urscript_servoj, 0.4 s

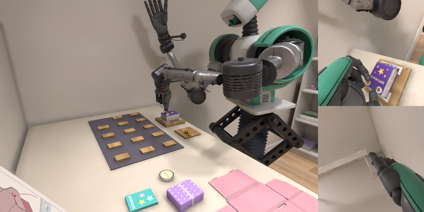R joints 36 -1 4 126 101 -30 -21, 450 -112 530, 27 88 39, 20 -45 87, 30, tips 59 102 76, 27 140 101, 4 153 102, -18 144 98, -39 121 88. L joints 88 37 -88 101 108 -59 -48, 428 -14 71, -1 -3 -100, 24 97 -3, 11, tips 18 -28 107, 17 -65 108, 7 -44 74, -10 -40 66, -21 -39 60. Torso joints 219. Base. Camera 578 820 362, -13 -94 -31, -99 14 -1
servoj([0.6214, -0.0224, 0.0675, 2.1936, 1.7672, -0.5259, -0.3735]) # right
rq_move(176) # right
set_thumb([0.059, 0.102, 0.076]) # right
set_index([0.027, 0.140, 0.101]) # right
set_middle([0.004, 0.153, 0.102]) # right
set_ring([-0.018, 0.144, 0.098]) # right
set_little([-0.039, 0.121, 0.088]) # right
servoj([1.5281, 0.6428, -1.5277, 1.7640, 1.8879, -1.0286, -0.8383]) # left
rq_move(226) # left
set_thumb([0.018, -0.028, 0.107]) # left
set_index([0.017, -0.065, 0.108]) # left
set_middle([0.007, -0.044, 0.074]) # left
set_ring([-0.010, -0.040, 0.066]) # left
set_little([-0.021, -0.039, 0.060]) # left
set_torso([0.219])
set_base([0.000, 0.000, 0.0000])

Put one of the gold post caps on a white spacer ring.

rq_move(180) # right
set_thumb([0.056, 0.104, 0.075]) # right
set_index([0.026, 0.142, 0.098]) # right
set_middle([0.004, 0.154, 0.102]) # right
set_ring([-0.018, 0.145, 0.097]) # right
set_little([-0.040, 0.122, 0.086]) # right
rq_move(57) # left
set_thumb([0.017, 0.006, 0.125]) # left
set_index([0.022, -0.103, 0.125]) # left
set_middle([0.005, -0.084, 0.124]) # left
set_base([0.000, 0.000, 0.0001])
